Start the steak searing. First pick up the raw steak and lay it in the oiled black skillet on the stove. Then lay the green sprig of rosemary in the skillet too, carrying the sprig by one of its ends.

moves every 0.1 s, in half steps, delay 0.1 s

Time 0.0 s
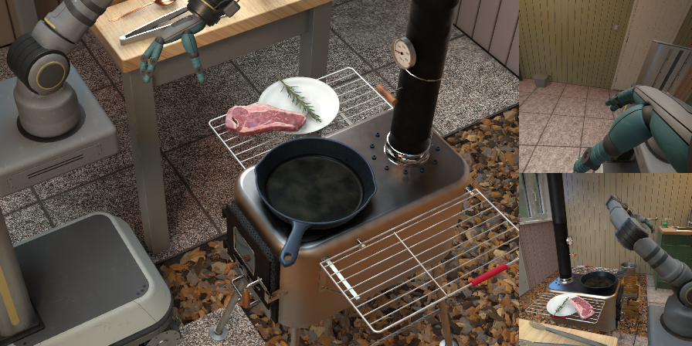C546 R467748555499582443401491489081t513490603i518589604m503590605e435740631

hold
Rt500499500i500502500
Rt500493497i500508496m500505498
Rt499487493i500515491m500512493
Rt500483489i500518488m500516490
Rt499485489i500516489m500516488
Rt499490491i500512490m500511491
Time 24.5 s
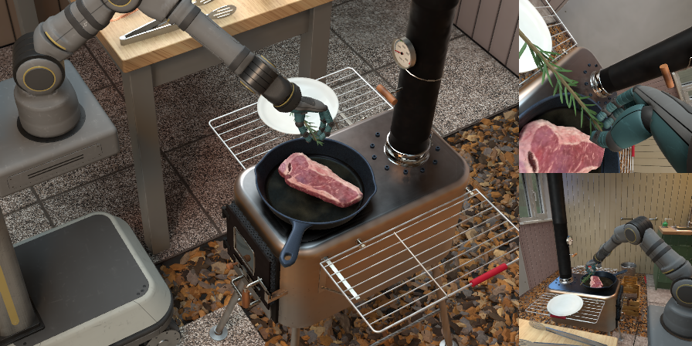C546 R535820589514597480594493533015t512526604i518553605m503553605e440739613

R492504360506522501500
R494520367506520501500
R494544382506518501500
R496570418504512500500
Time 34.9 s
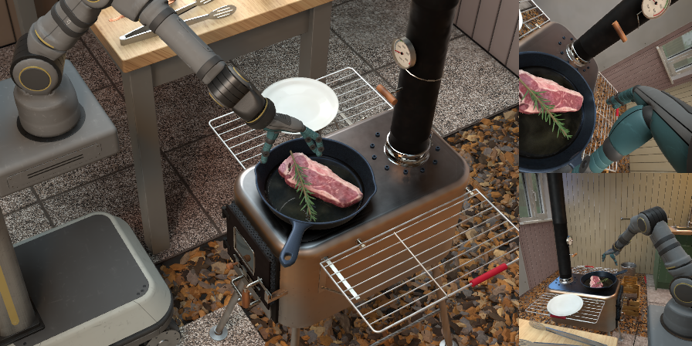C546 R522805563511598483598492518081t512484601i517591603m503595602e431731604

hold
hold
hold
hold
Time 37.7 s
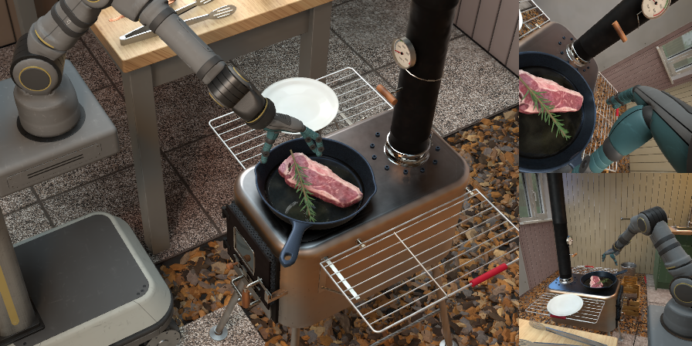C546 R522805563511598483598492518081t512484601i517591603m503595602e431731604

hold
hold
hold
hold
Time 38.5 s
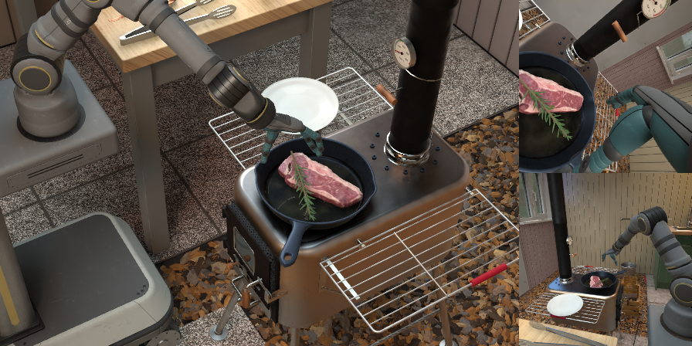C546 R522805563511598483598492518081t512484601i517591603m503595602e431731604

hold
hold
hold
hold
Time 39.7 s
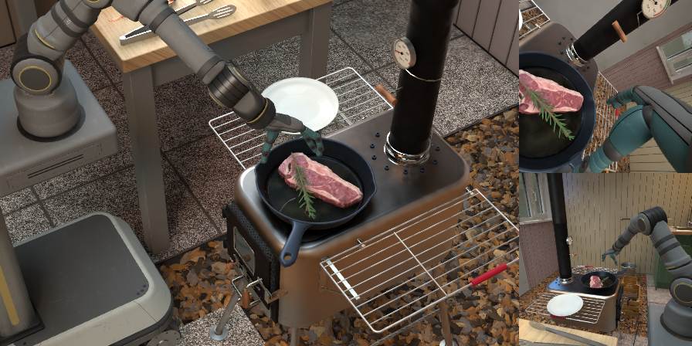C546 R522805563511598483598492518081t512484601i517591603m503595602e431731604

hold
hold
hold
hold
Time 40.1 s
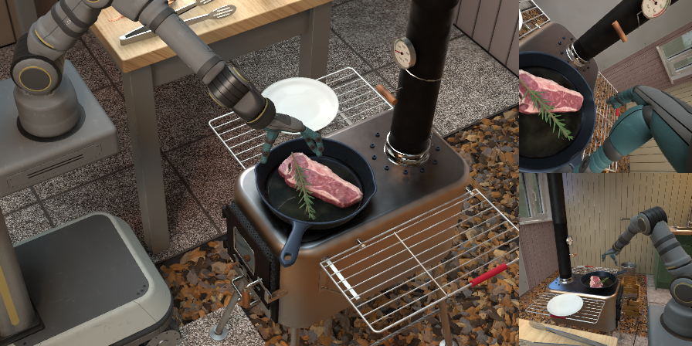C546 R522805563511598483598492518081t512484601i517591603m503595602e431731604

hold
hold
hold
hold
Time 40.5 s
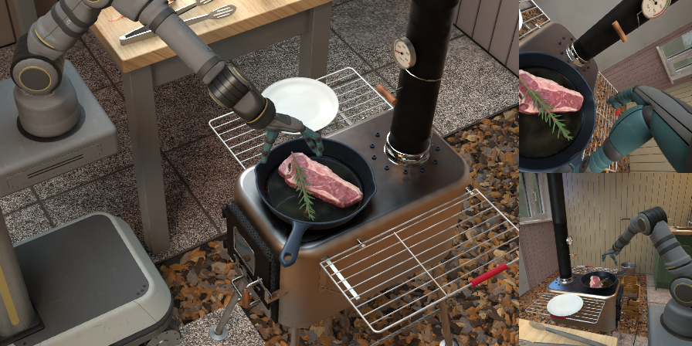C546 R522805563511598483598492518081t512484601i517591603m503595602e431731604

hold
hold
hold
hold
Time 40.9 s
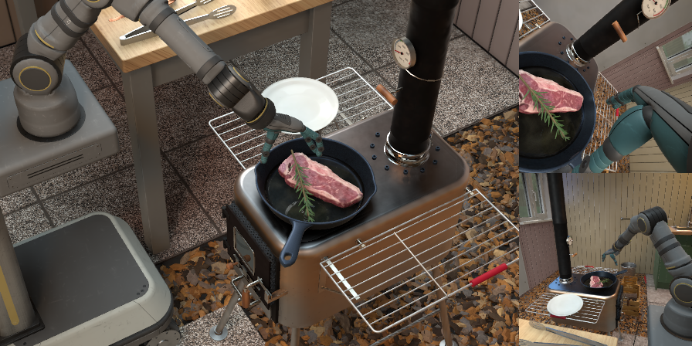C546 R522805563511598483598492518081t512484601i517591603m503595602e431731604

hold
hold
hold
hold
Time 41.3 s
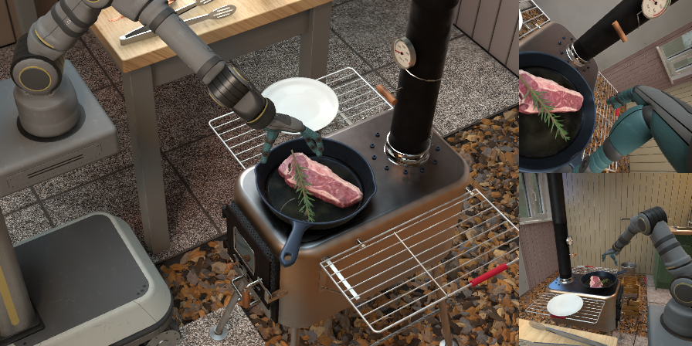C546 R522805563511598483598492518081t512484601i517591603m503595602e431731604

hold
hold
hold
hold
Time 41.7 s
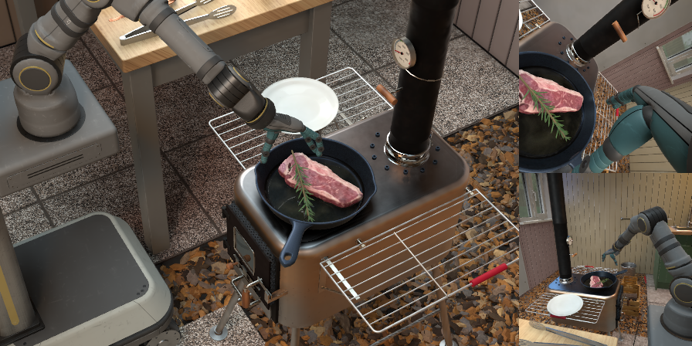C546 R522805563511598483598492518081t512484601i517591603m503595602e431731604

hold
hold
hold
hold
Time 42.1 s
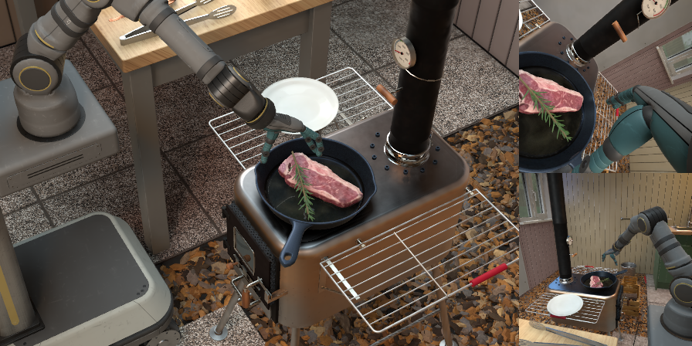C546 R522805563511598483598492518081t512484601i517591603m503595602e431731604

hold
hold
hold
hold
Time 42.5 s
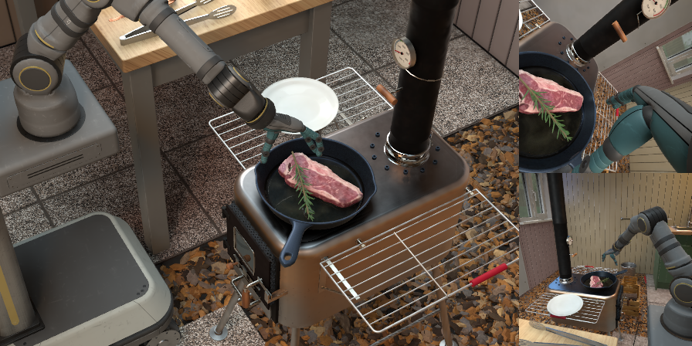C546 R522805563511598483598492518081t512484601i517591603m503595602e431731604

hold
hold
hold
hold
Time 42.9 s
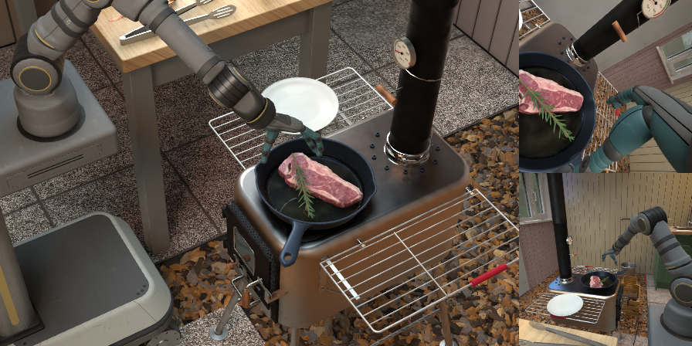C546 R522805563511598483598492518081t512484601i517591603m503595602e431731604

hold
hold
hold
hold
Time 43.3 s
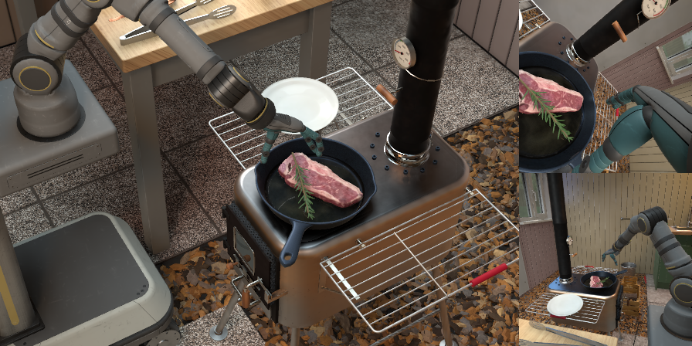C546 R522805563511598483598492518081t512484601i517591603m503595602e431731604

hold
hold
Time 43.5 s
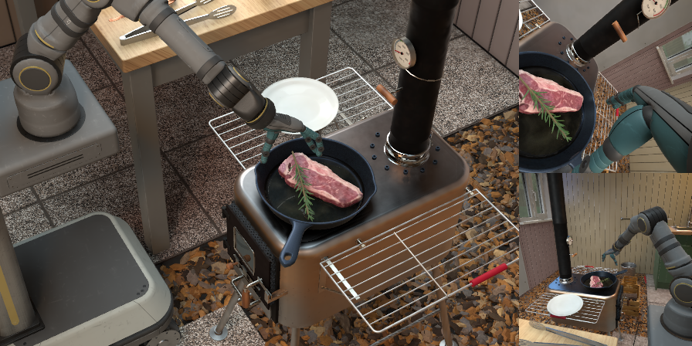C546 R522805563511598483598492518081t512484601i517591603m503595602e431731604

hold
hold
hold
hold
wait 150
done
